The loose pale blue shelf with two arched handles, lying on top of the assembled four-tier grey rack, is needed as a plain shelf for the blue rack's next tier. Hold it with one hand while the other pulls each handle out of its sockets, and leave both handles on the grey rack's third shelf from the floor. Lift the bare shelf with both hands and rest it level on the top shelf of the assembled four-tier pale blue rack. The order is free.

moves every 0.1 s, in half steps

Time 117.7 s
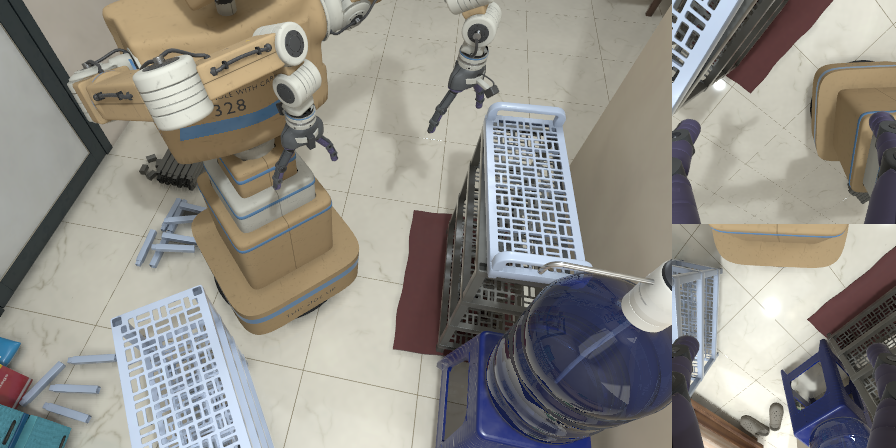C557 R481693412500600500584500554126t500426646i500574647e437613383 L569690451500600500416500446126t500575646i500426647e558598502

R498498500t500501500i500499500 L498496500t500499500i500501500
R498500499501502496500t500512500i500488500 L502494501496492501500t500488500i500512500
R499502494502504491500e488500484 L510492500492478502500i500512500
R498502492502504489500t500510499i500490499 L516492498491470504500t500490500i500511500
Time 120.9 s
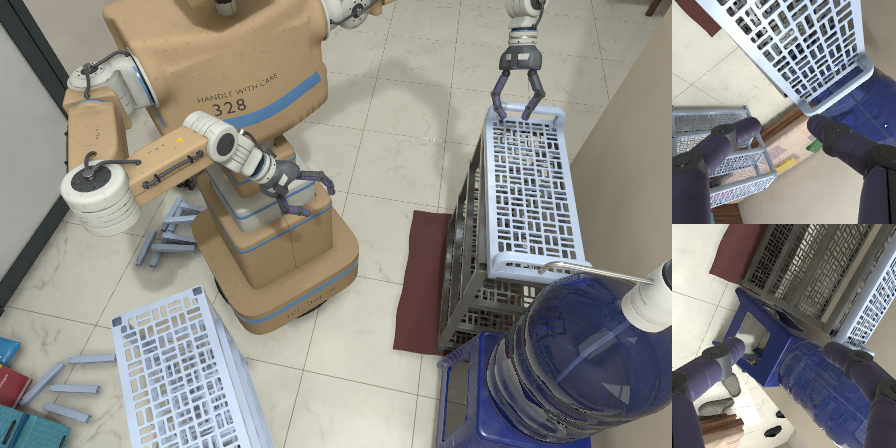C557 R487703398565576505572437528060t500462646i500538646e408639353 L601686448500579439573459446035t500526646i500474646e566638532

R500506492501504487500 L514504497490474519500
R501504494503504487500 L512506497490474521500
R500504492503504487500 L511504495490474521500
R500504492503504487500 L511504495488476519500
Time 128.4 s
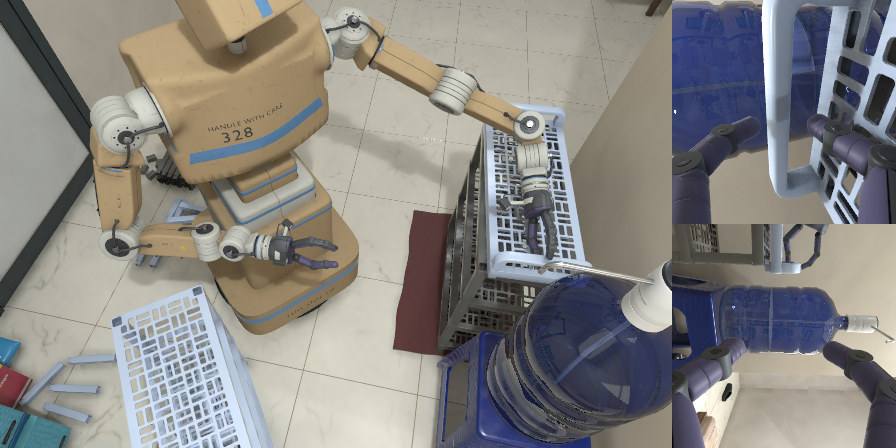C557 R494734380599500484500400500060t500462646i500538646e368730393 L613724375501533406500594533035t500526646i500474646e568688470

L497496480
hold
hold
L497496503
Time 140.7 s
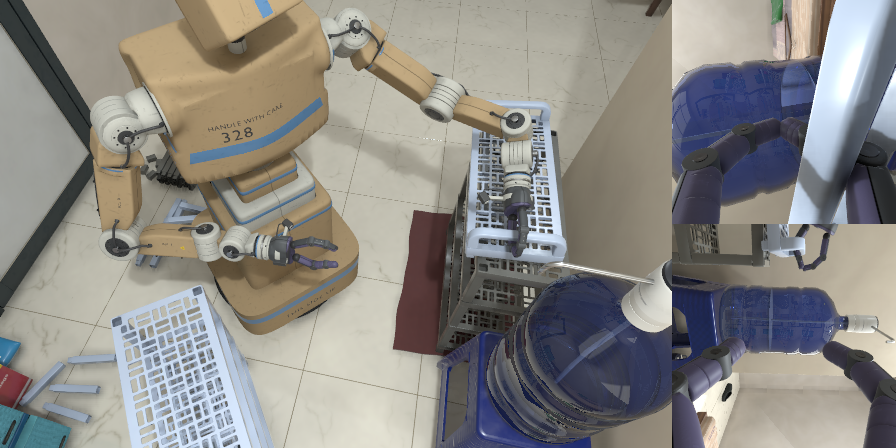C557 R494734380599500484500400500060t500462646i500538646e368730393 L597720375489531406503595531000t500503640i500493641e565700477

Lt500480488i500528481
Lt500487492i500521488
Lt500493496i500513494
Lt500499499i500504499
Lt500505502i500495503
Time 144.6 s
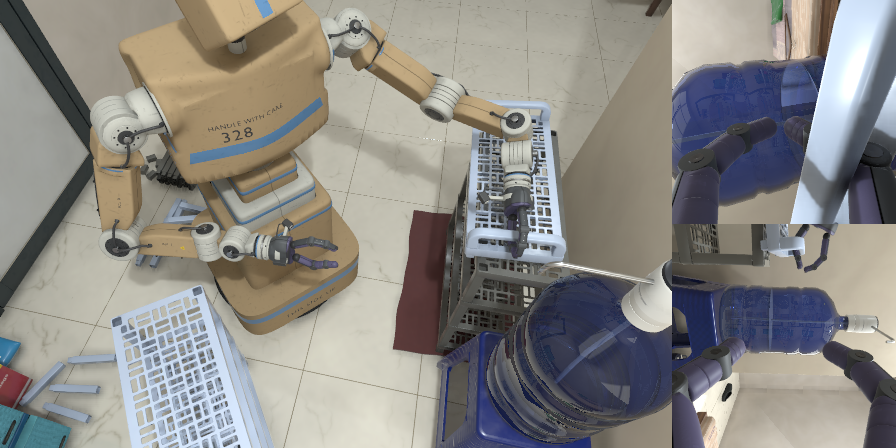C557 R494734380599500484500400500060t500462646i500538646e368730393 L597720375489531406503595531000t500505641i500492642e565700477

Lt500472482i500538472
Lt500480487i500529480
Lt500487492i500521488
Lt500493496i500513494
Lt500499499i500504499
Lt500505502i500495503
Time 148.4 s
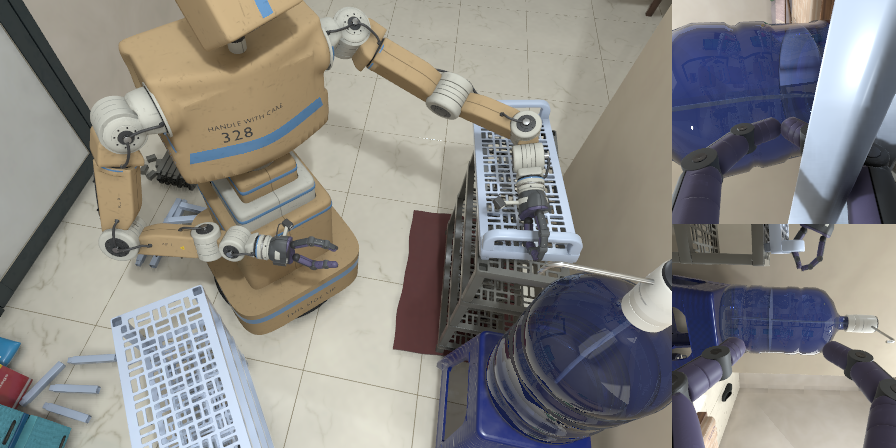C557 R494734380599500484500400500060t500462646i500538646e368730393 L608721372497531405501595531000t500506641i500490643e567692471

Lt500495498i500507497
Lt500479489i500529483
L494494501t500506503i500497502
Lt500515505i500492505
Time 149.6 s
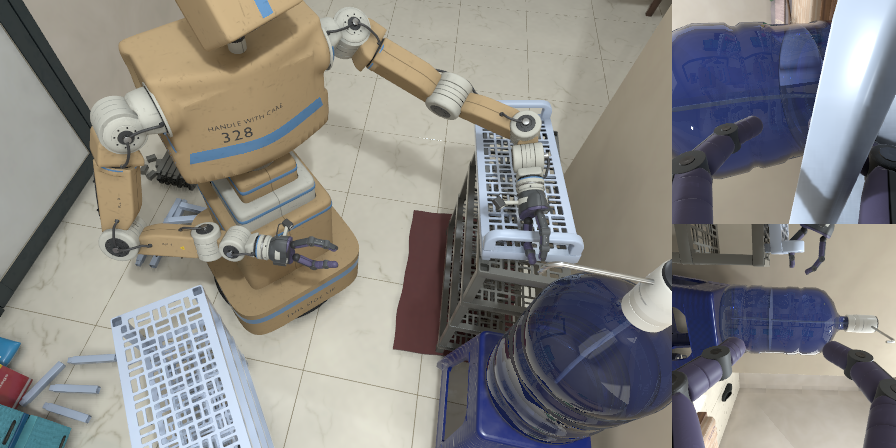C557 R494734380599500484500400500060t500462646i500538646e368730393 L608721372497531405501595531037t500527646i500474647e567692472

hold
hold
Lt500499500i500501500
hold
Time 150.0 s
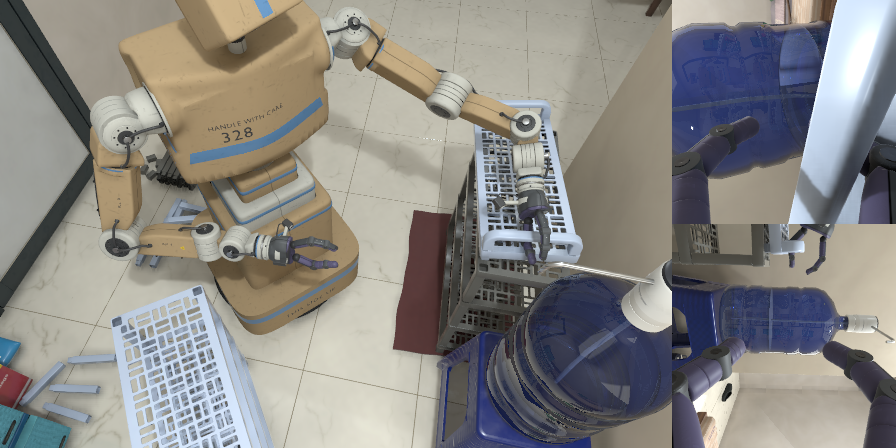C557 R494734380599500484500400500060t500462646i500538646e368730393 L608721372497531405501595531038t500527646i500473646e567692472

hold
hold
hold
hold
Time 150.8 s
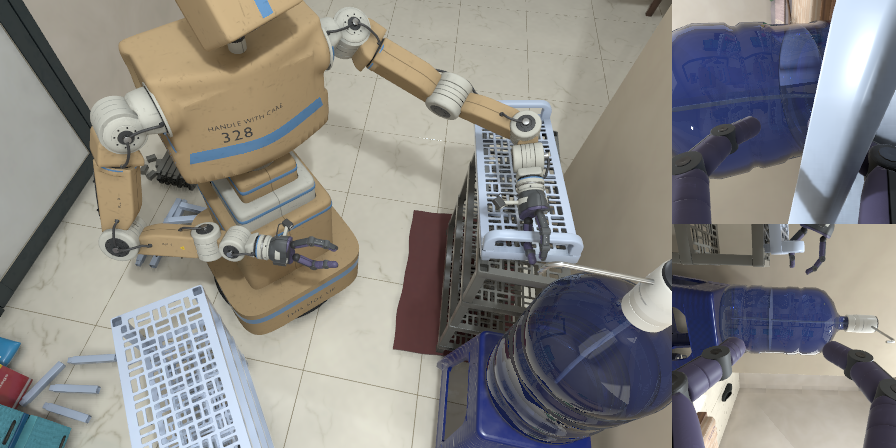C557 R494734380599500484500400500060t500462646i500538646e368730393 L608721372497531405501595531036t500527646i500474646e567692472

hold
hold
hold
hold
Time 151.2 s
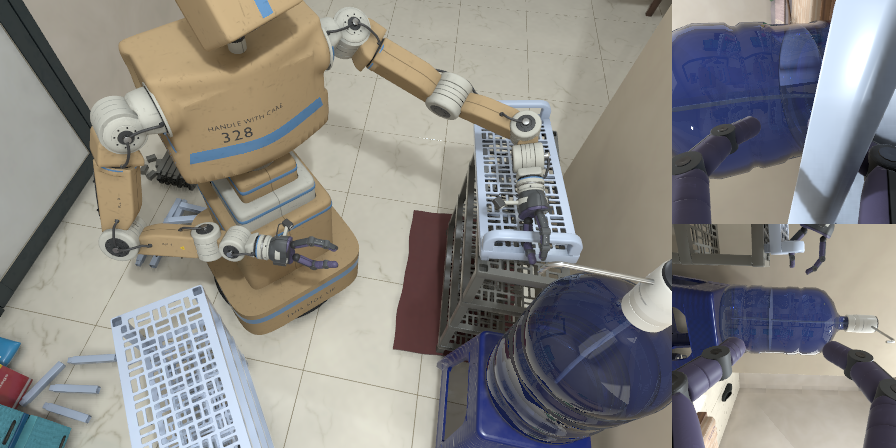C557 R494734380599500484500400500060t500462646i500538646e368730393 L608721372497531405501595531036t500527646i500474646e567692472

hold
hold
L496496507
L497496530
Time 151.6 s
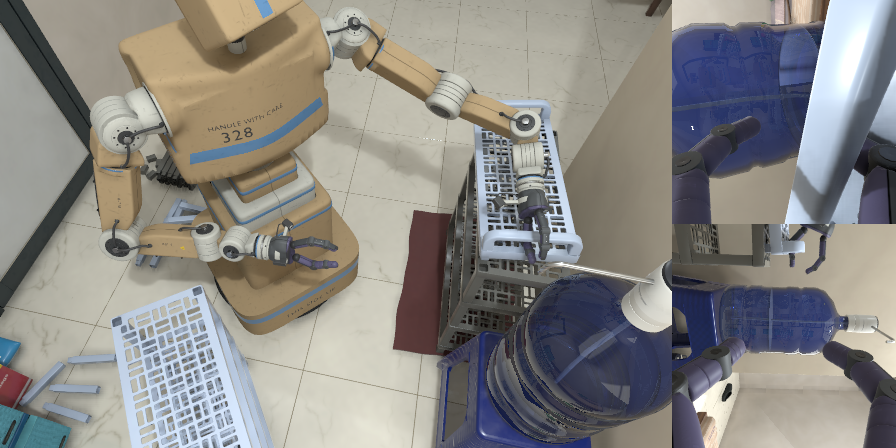C557 R494734380599500484500400500060t500462646i500538646e368730393 L608721373497531405501595531036t500527646i500474646e567693472

L501498555
L502498569
L500498572
L502494578
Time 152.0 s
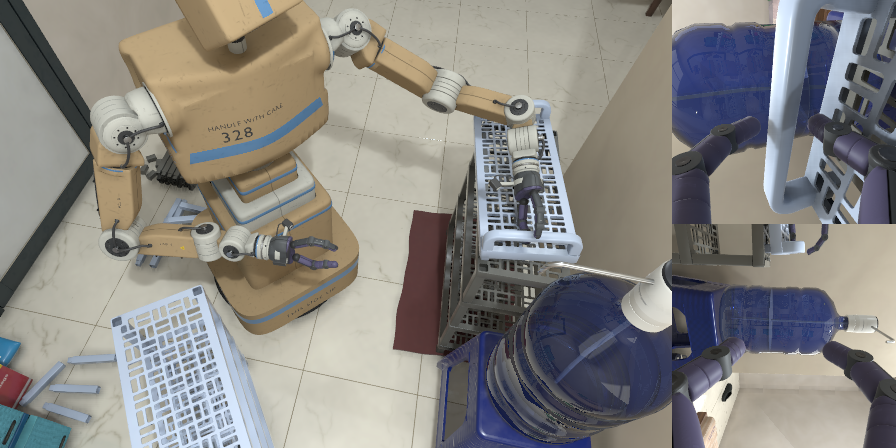C557 R494734380599500484500400500060t500462646i500538646e368730393 L609721388498531405501595531036t500527646i500474646e567699485

L504486579
L505472583
L505460585
L506454587e507482566
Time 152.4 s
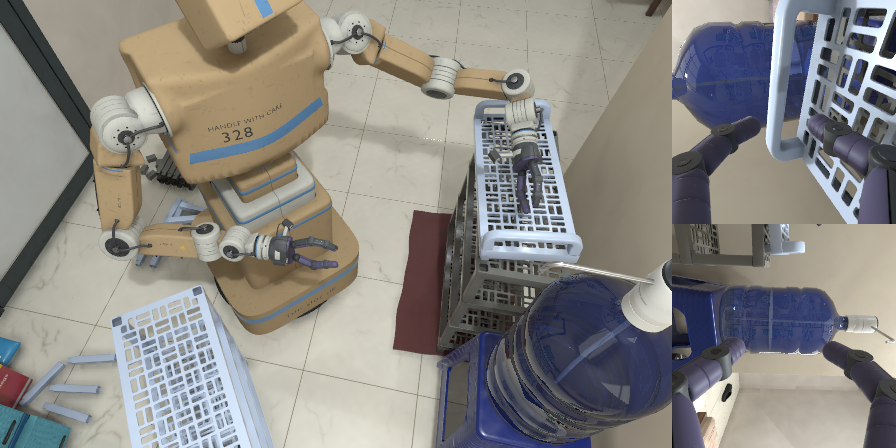C557 R494734380599500484500400500060t500462646i500538646e368730393 L611715407498531405501595531036t500527646i500474646e567701499

L508454586498500500500e505472575
L509462590498496499500e496478581
L507474593496494499500
L506488595494492499500
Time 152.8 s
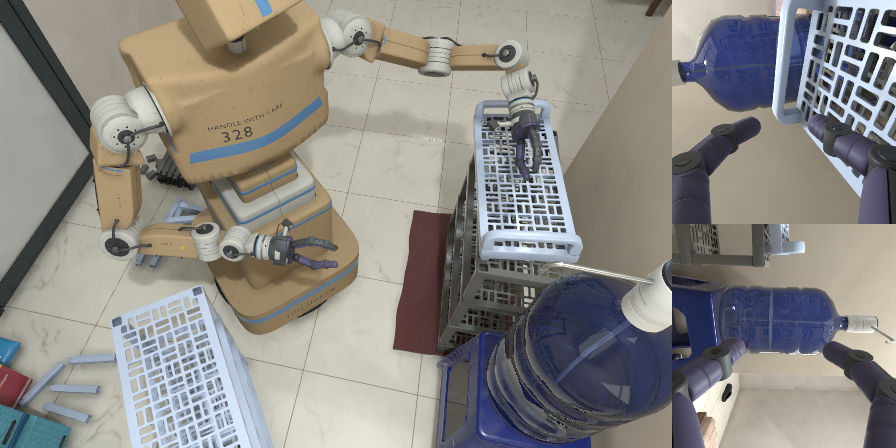C557 R494734380599500484500400500060t500462646i500538646e368730393 L613709427502530404500596530036t500527646i500474646e565697516

L507496599493488497500
L505500601493488497500e462512566
L507502599493488497500e463506560
L509502599493488497500e464500556
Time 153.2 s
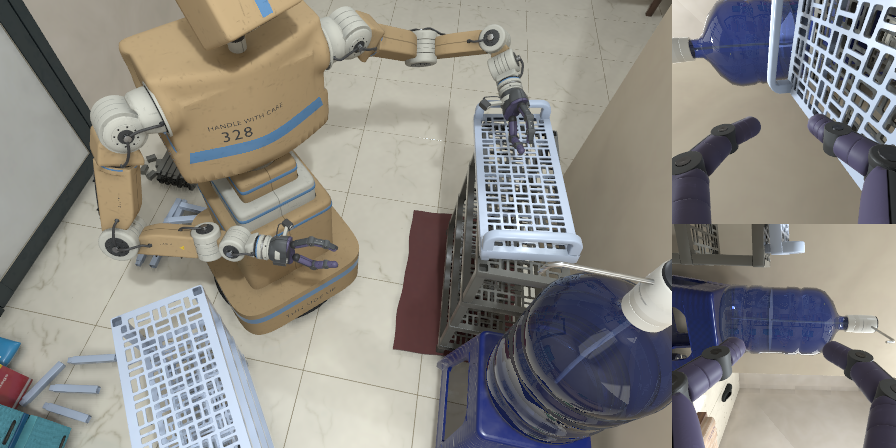C557 R494734380599500484500400500060t500462646i500538646e368730393 L615709449512525404500597525036t500527646i500474646e557700530

L507502601493488497500e463496554
L507502601495488497500e463496545
L509502601495486497500e466488547
L509502603493486497500e467484545
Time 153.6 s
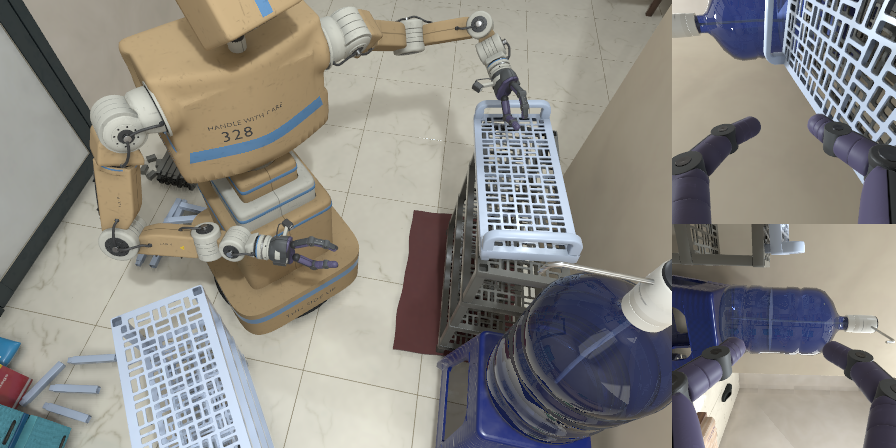C557 R494734380599500484500400500060t500462646i500538646e368730393 L617710471521521405499598522036t500527646i500474646e548699542

L507502601493488497500
L509502601494486499500
L509502603493486497500e478468536
L509502601493486497500
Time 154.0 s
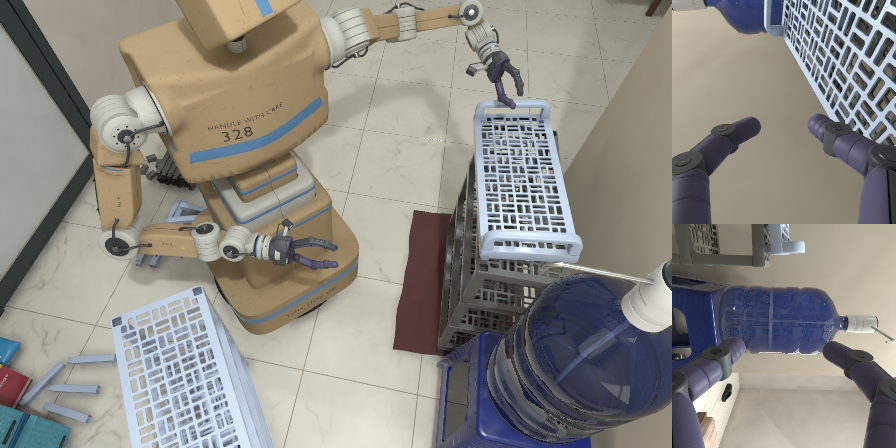C557 R494734380599500484500400500060t500462646i500538646e368730393 L619711493530516406499599517036t500527646i500474646e543694550

L508504603493486497500
L505508601493486497500
L504512598495486497500
L500524588493484496500
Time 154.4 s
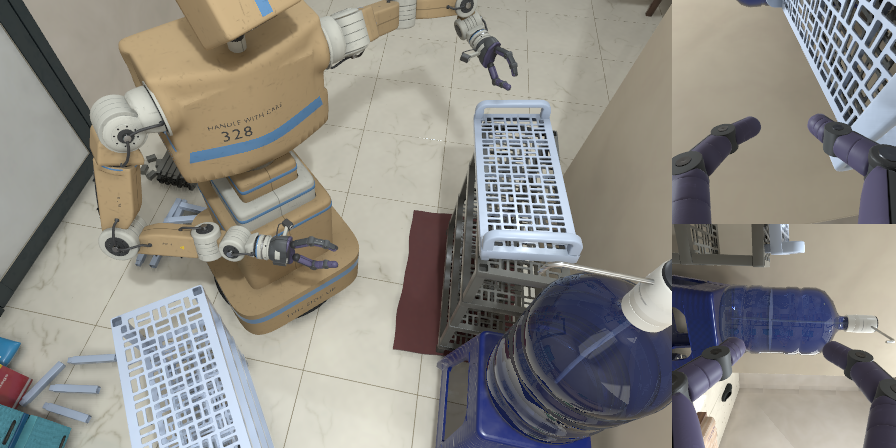C557 R494734380599500484500400500060t500462646i500538646e368730393 L620713514539512409500599513036t500527646i500474646e542685554

L496538573493484496500
L498552552495488497500
L500562527498492499500
L505568505
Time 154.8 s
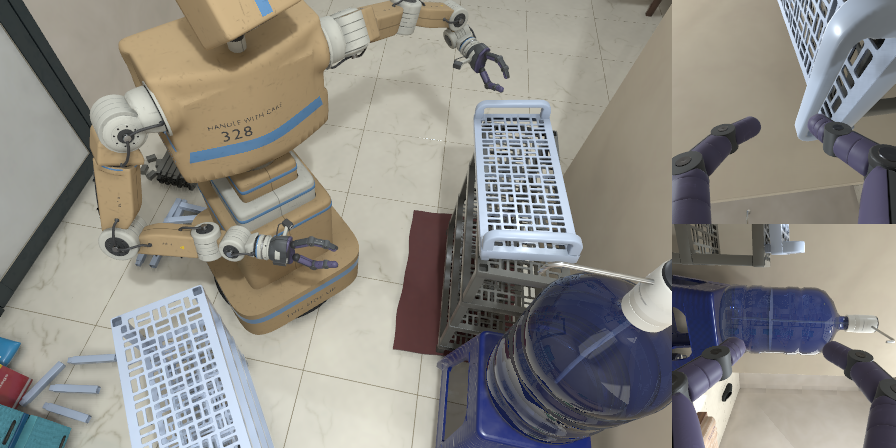C557 R494734380599500484500400500060t500462646i500538646e368730393 L621725523546508412501600509036t500527646i500474646e544687552

L508562492
L504538493
L501512498
L498498500
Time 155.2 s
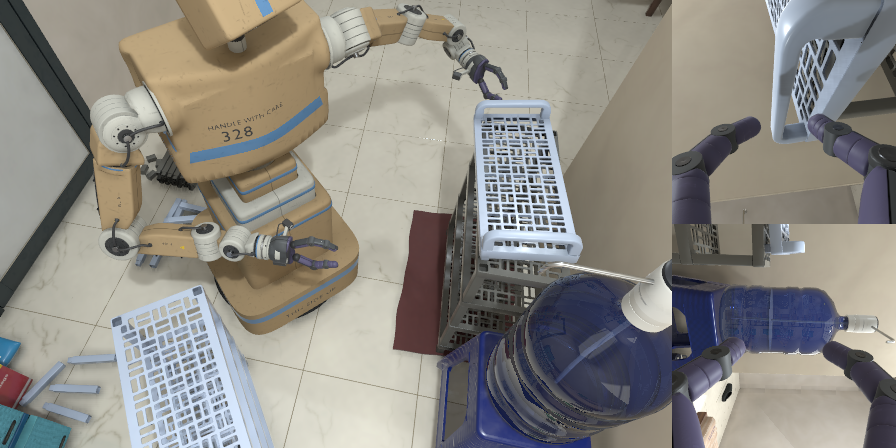C557 R494734380599500484500400500060t500462646i500538646e368730393 L622733521547508412501600509036t500527646i500474646e547692547

hold
hold
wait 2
L498496499
L500496498
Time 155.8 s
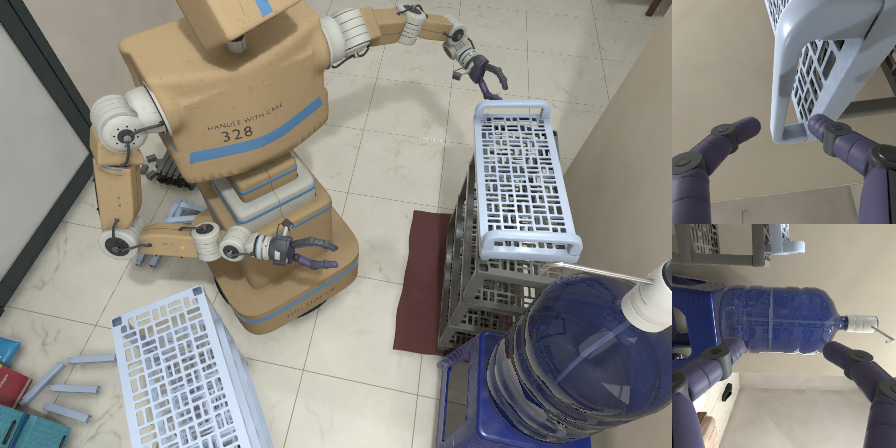C557 R494734380599500484500400500060t500462646i500538646e368730393 L622733521547508412500600509036t500527646i500474646e547692548

hold
hold
hold
L506496482
L514496464
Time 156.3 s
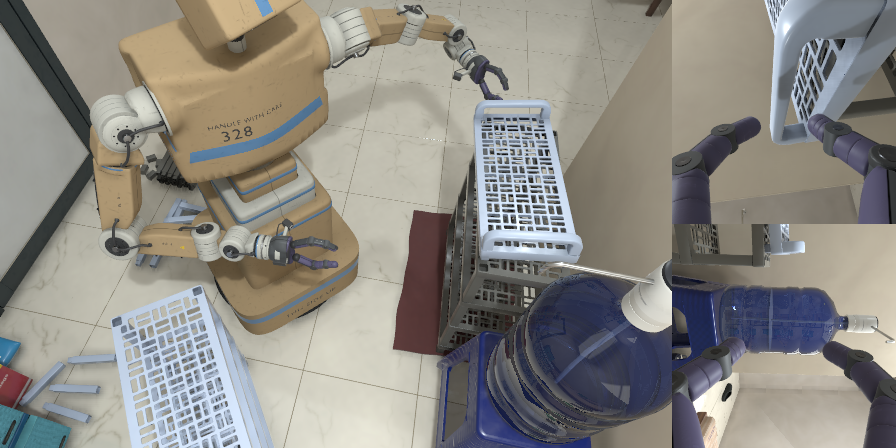C557 R494734380599500484500400500060t500462646i500538646e368730393 L623733520547508412500600509036t500527646i500474646e547692547

L518496461
L517496465500500502500
L514494470
L510494473
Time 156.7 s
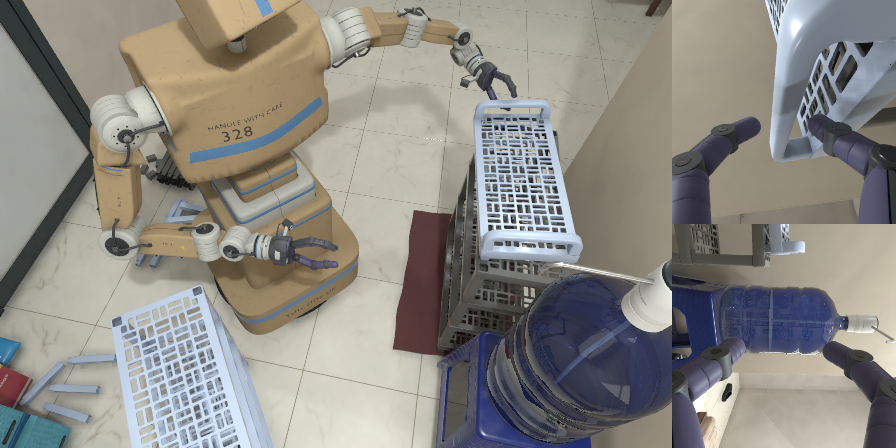C557 R494734380599500484500400500060t500462646i500538646e368730393 L627733512547508412500600509036t500527646i500474646e548693545

L505494485
hold
hold
Lt500496500i500505500
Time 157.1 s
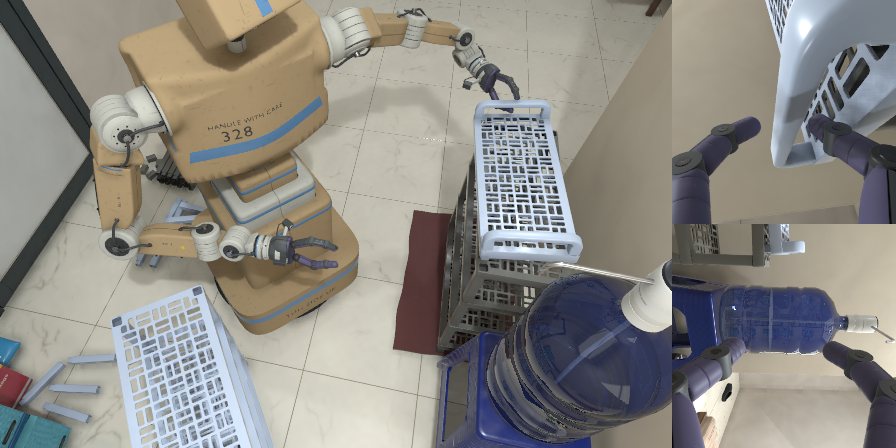C557 R494734380599500484500400500060t500462646i500538646e368730393 L628732510547508412500600509036t500526646i500474646e549694545

hold
Lt500496500
Lt500496500i500505500
Lt500496500
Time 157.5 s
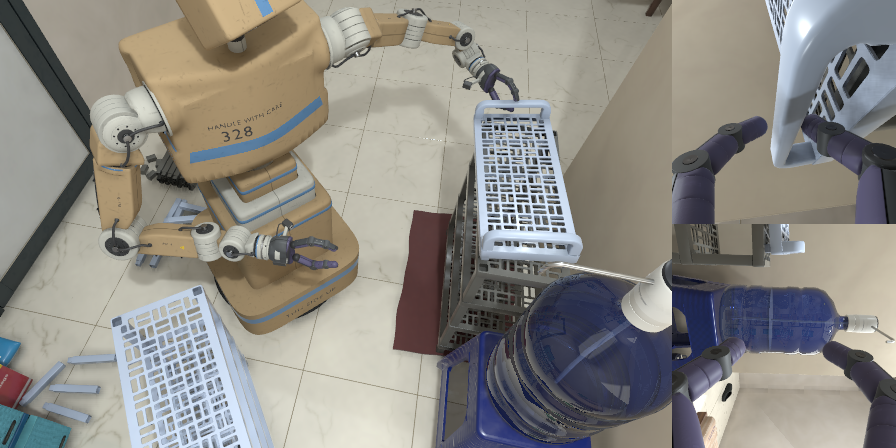C557 R494734380599500484500400500060t500462646i500538646e368730393 L628732510547508412500600509026t500522646i500479646e549694545

Lt500496500i500505500
Lt500496500i500505500
Lt500496500i500505500
Lt500496500i500505500
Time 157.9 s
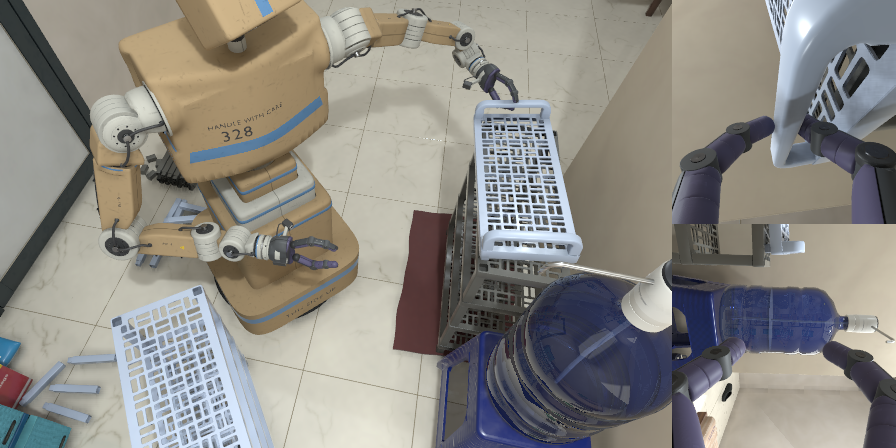C557 R494734380599500484500400500060t500462646i500538646e368730393 L628732510547508412500600509014t500516646i500486647e549694545

Lt500496500i500505500
Lt500498499i500504498
Lt500492497i500513494
Lt500486493i500522489
Lt500484492i500523488
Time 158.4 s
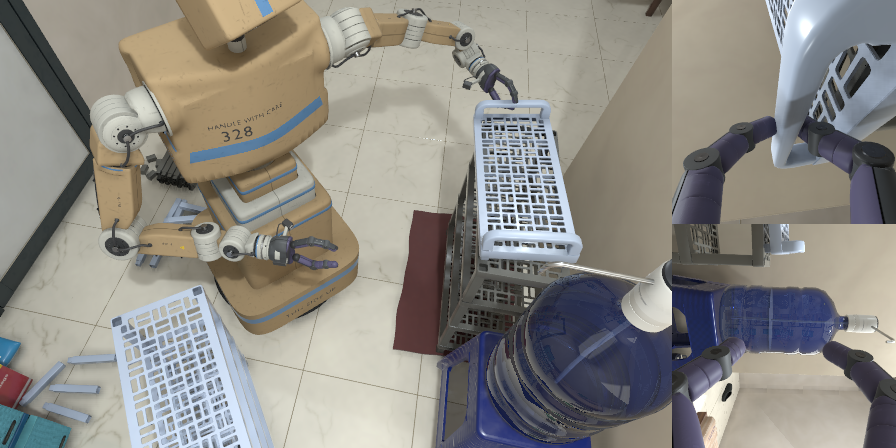C557 R494734380599500484500400500060t500462646i500538646e368730393 L628732510547508412500600509009t500514645i500488646e549694545

Lt500484493i500523489
hold
hold
hold
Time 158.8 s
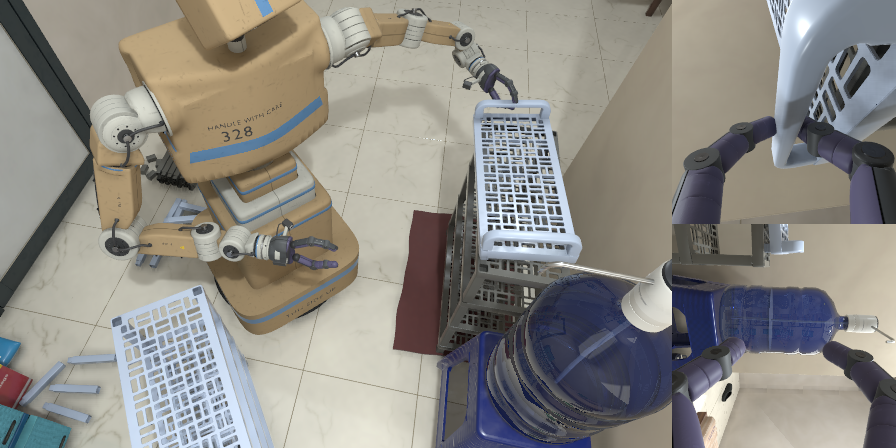C557 R494734380599500484500400500060t500462646i500538646e368730393 L628732510547508412500600509009t500514645i500488646e549694545

hold
L499484496505500503500
L501470494508500506500
L501462494510500508500
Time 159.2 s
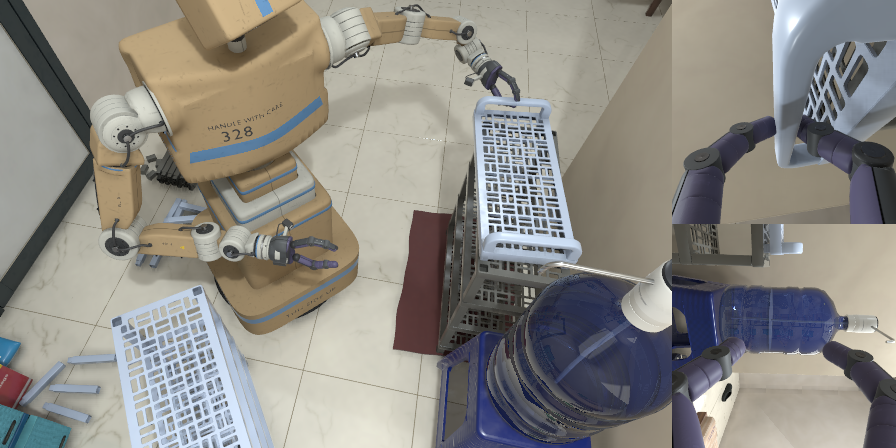C557 R494734380599500484500400500060t500462646i500538646e368730393 L628729509546513412496599513009t500513645i500488646e547692547

L501462494512500507500
L500464492512500506500
L500466492510500506500
L503470487507502504500
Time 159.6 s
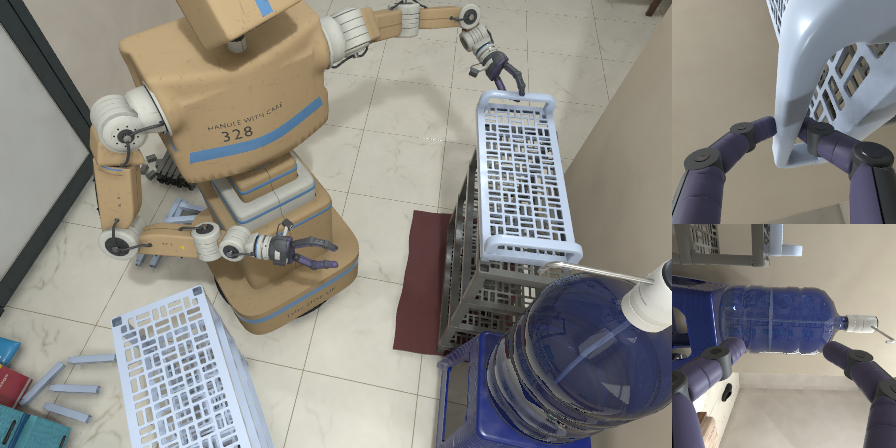C557 R494734380599500484500400500060t500462646i500538646e368730393 L629723507546523414491597521009t500514645i500488646e545690550

L508478482505504503500
L512486479502504501500
L515492476500504500500
L516494474500504500500
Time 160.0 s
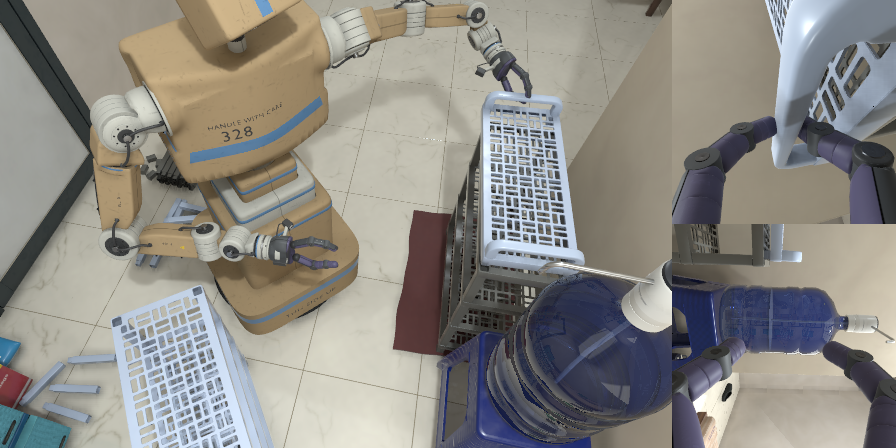C557 R494734380599500484500400500060t500462646i500538646e368730393 L632721503543524413491597523009t500514645i500488646e549687548

L516494472500506500500
L514496474
L513496476500504500500
L510500481500504500500
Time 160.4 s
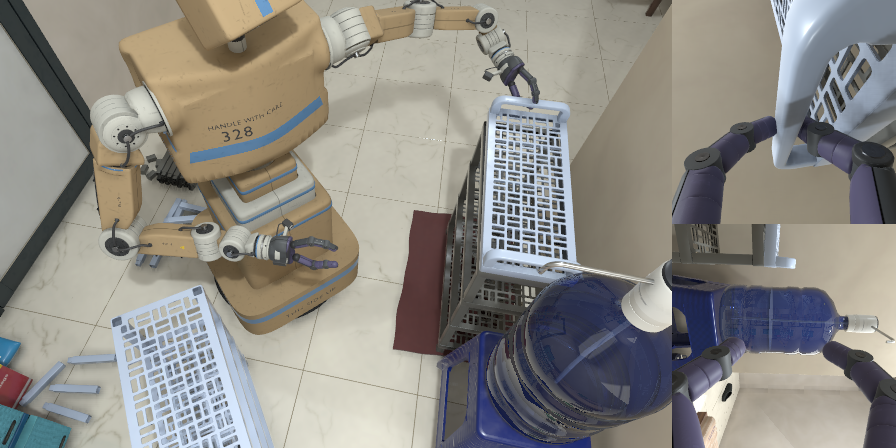C557 R494734380599500484500400500060t500462646i500538646e368730393 L636721497540524411491597523009t500514645i500489646e554685544

L507504486
L502510491498500500500
L499512496496500501500
L498506499
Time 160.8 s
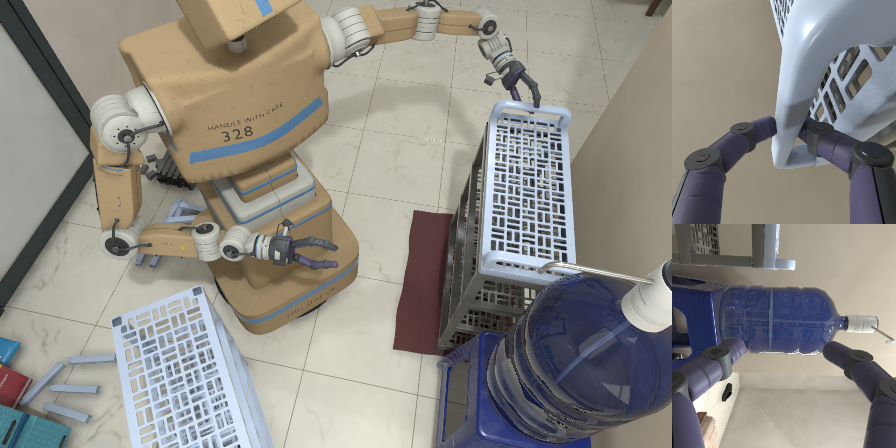C557 R494734380599500484500400500060t500462646i500538646e368730393 L637724496539523411491597521009t500514645i500489646e557685541

hold
hold
L497496503
L497496507
L499496506
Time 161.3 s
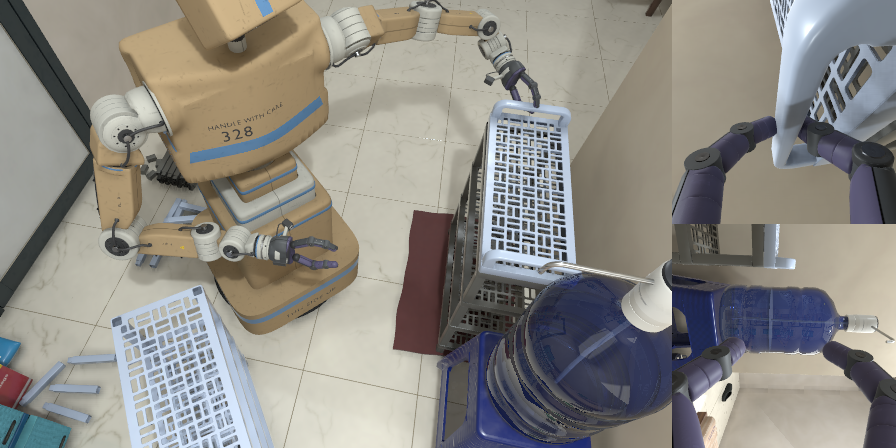C557 R494734380599500484500400500060t500462646i500538646e368730393 L637724496539523411491597521009t500514645i500489646e557685541

hold
hold
L496494499
hold
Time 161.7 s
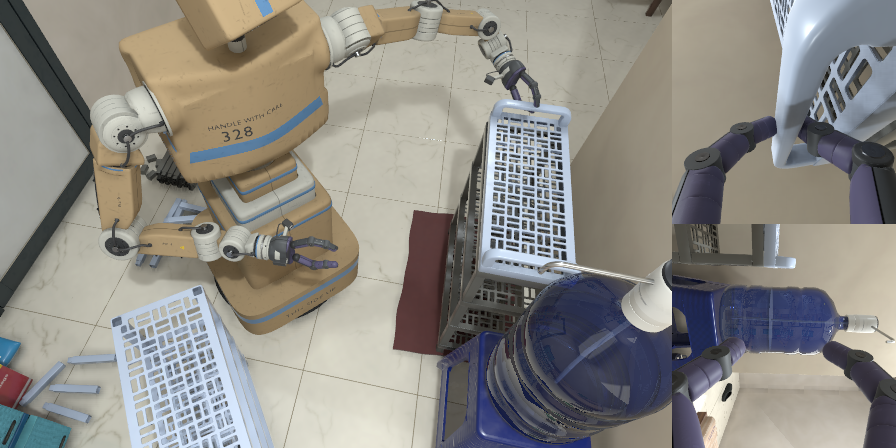C557 R494734380599500484500400500060t500462646i500538646e368730393 L637724497539523411491597521009t500514645i500489646e557685541

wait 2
Lt500491496i500513495
Lt500499500i500501500
Lt500502500i500498500
Lt500504500i500496500
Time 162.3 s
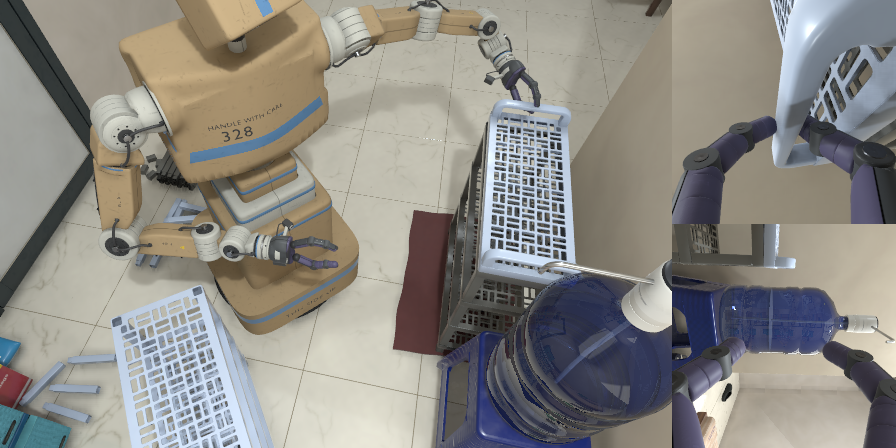C557 R494734380599500484500400500060t500462646i500538646e368730393 L637724497539523411491597521013t500516646i500487646e557685541

Lt500509500i500490500
Lt500512500i500487500
Lt500508500i500490500
Lt500503500
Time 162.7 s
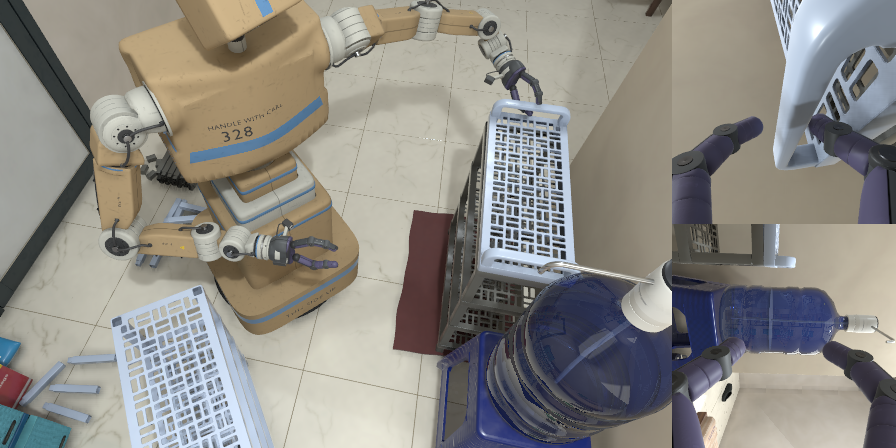C557 R494734380599500484500400500060t500462646i500538646e368730393 L637724497539523411491597521036t500527646i500475646e557685541

Lt500499500
Lt500499500
hold
L496496501
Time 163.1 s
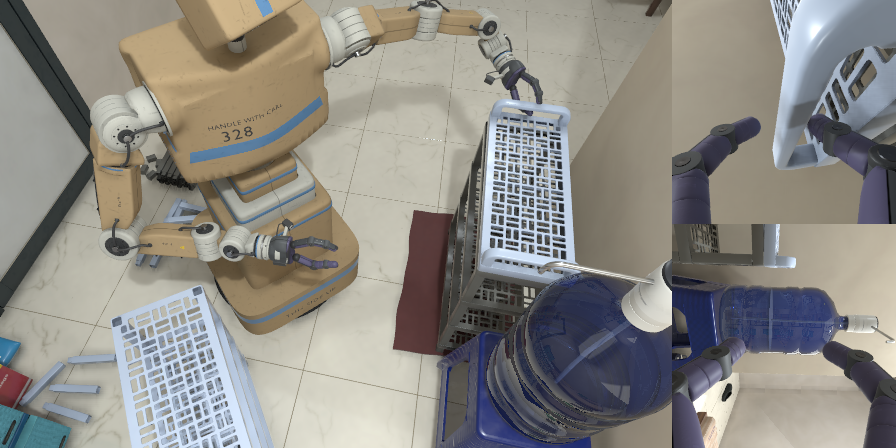C557 R494734380599500484500400500060t500462646i500538646e368730393 L637724497539523411491597521036t500527646i500474646e557685541

hold
hold
hold
hold
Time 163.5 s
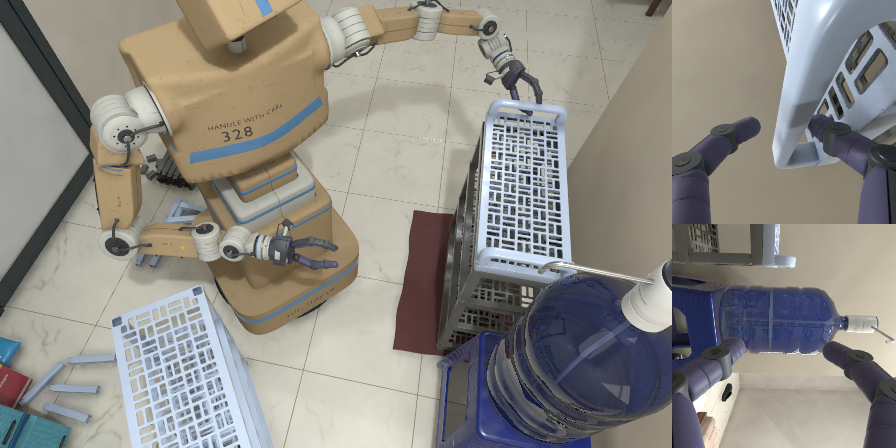C557 R494734380599500484500400500060t500462646i500538646e368730393 L637724497539523411491597521036t500527646i500474646e557685541

hold
L487492524
L478482548
L476468549
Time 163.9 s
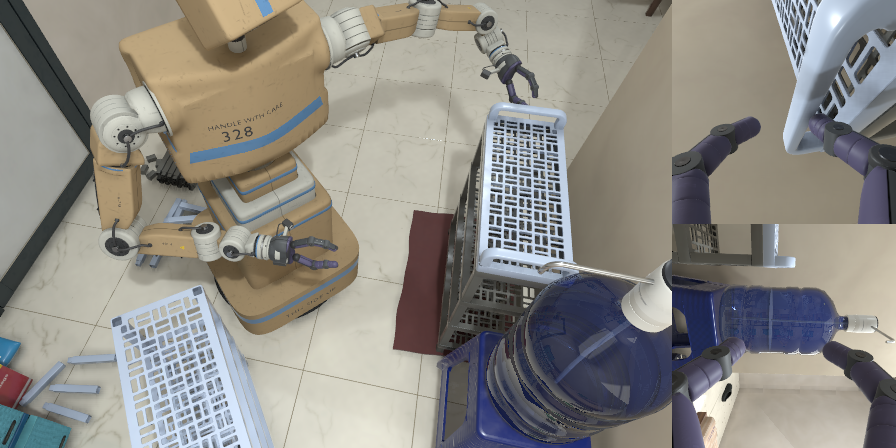C557 R494734380599500484500400500060t500462646i500538646e368730393 L635722503539523411491597521037t500527646i500474646e556683542

L480452536
L487434522
L491424504
L491428479500504500500
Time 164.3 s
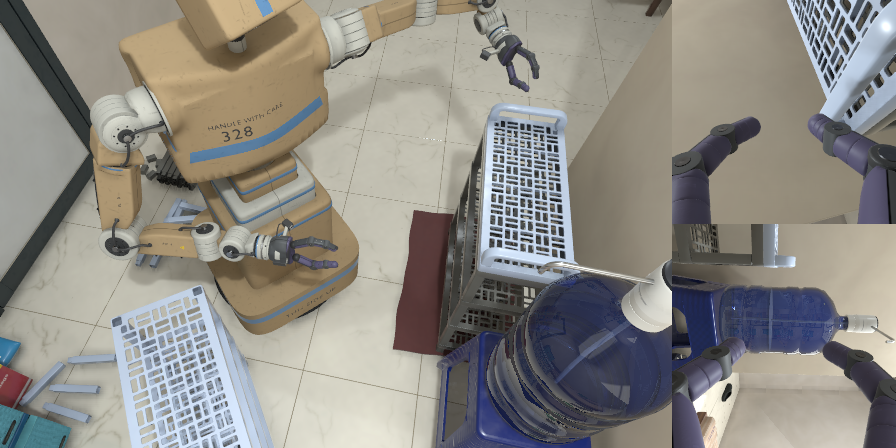C557 R494734380599500484500400500060t500462646i500538646e368730393 L633711507539523411491597521036t500527646i500474646e555677546

L490442457500506500500e489504513
L488460433502508500500e486524509
L486476415504510501500e495530497
L486486403504512501500
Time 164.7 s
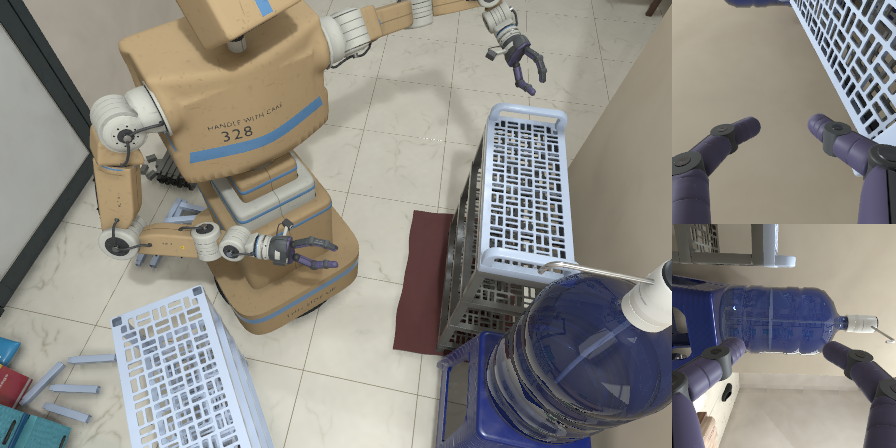C557 R494734380599500484500400500060t500462646i500538646e368730393 L631702493534526409492597524036t500527646i500474646e552681547

L487490398504512501500
L486490396504512501500
L484492397504512501500
L482496397504512499500
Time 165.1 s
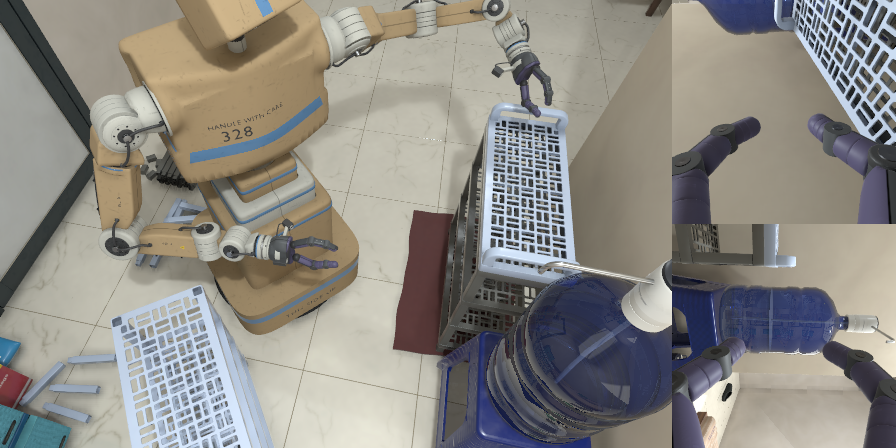C557 R494734380599500484500400500060t500462646i500538646e368730393 L628701468524530408493595529036t500527646i500474646e556685542

L480500398502512500500
L474506399500510500500
L471510400498510500500
L471512400498510500500
